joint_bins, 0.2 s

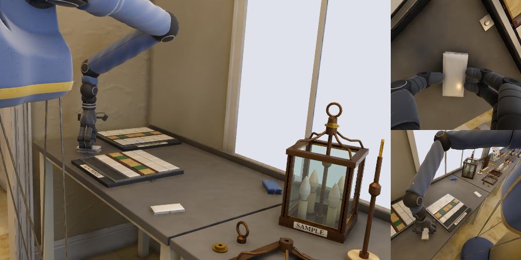R joints 82 -4 -118 90 -63 -8 -25, 590 214 23, 0 -1 -100, -87 -49 0, 42, tips 0 -36 160, 15 28 160, -15 28 160. Torso joints 855. Base. Camera -726 -1179 553, 83 52 -22, 54 -84 6

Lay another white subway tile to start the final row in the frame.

130 131 130 134 127 126 134 45 128 128 128 128 128 128 128 128 128 128 128 128 128
